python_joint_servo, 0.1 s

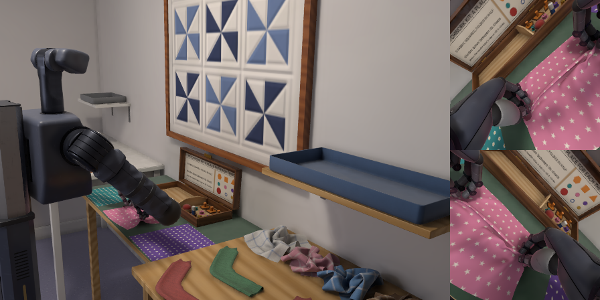R joints 44 13 -84 115 9 -102 86, 390 40 31, -2 0 -100, 100 1 -2, 0, tips 18 52 123, 24 66 125, 6 56 126, -10 43 56, -22 42 51. L joints 75 67 -113 126 24 -46 69, 427 227 29, -1 1 -100, -94 33 1, 0, tips 18 -54 121, 23 -69 125, 6 -50 123, -10 -41 59, -21 -40 53. Torso joints 631. Base. Camera -485 -1408 705, 66 71 -23, 74 -68 1
right.servo_j([0.766, 0.234, -1.463, 2.015, 0.164, -1.787, 1.496])
right.gripper.move(0.000)
right.move_thumb(0.018, 0.052, 0.123)
right.move_index(0.024, 0.066, 0.125)
right.move_middle(0.006, 0.056, 0.126)
right.move_ring(-0.010, 0.043, 0.056)
right.move_little(-0.022, 0.042, 0.051)
left.servo_j([1.317, 1.174, -1.967, 2.205, 0.426, -0.795, 1.207])
left.gripper.move(0.000)
left.move_thumb(0.018, -0.054, 0.121)
left.move_index(0.023, -0.069, 0.125)
left.move_middle(0.006, -0.050, 0.123)
left.move_ring(-0.010, -0.041, 0.059)
left.move_little(-0.021, -0.040, 0.053)
torso.move(0.631)
base.move(0.000, 0.000, 0.000)

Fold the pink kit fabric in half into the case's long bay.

right.servo_j([0.767, 0.233, -1.460, 2.016, 0.166, -1.790, 1.494])
right.move_thumb(0.017, 0.068, 0.116)
right.move_index(0.023, 0.060, 0.123)
right.move_middle(0.005, 0.046, 0.121)
right.move_little(-0.021, 0.042, 0.051)
left.servo_j([1.318, 1.171, -1.967, 2.204, 0.430, -0.796, 1.205])
left.move_thumb(0.015, -0.043, 0.125)
left.move_index(0.024, -0.065, 0.125)
left.move_middle(0.006, -0.050, 0.125)
left.move_ring(-0.010, -0.040, 0.066)
left.move_little(-0.021, -0.039, 0.060)
